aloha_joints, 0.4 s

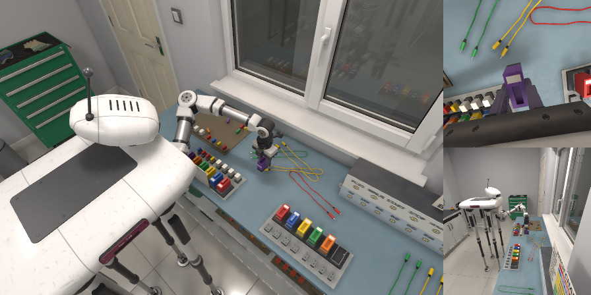R joints -40 110 88 119 72 82 -74, 629 -154 162, 0 0 -100, -8 -100 0, 29. Torso joints 592. Base. Camera 6 -587 1127, 43 51 -75, 67 -73 -10
[-0.693, 1.913, 1.541, 2.079, 1.260, 1.432, -1.294, 0.27, 0.592, 0.000, 0.000, 0.000]

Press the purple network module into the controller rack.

[-0.345, 1.869, 1.547, 1.968, 1.290, 1.475, -1.558, 0.00, 0.592, 0.000, 0.000, 0.000]
